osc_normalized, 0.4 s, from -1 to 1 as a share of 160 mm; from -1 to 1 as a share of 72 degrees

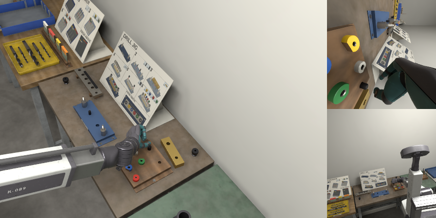R 717 173 75, 80 4 -60, -5 100 1, 10, tips 15 28 122, 15 68 123, 6 36 87, -9 31 78, -18 32 70. Base. Camera 361 -523 1093, 36 59 -72, 89 -44 9

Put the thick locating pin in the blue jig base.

[0.047, -0.079, -0.065, 0.000, -0.001, -0.010, 0.80, 0.000, 0.000, 0.000, 0.000, 0.000, 0.000, 0.000, 0.000, 0.000, 0.000, 0.000, 0.000, 0.000, 0.000, 0.000, 0.000, 0.000, 0.000]
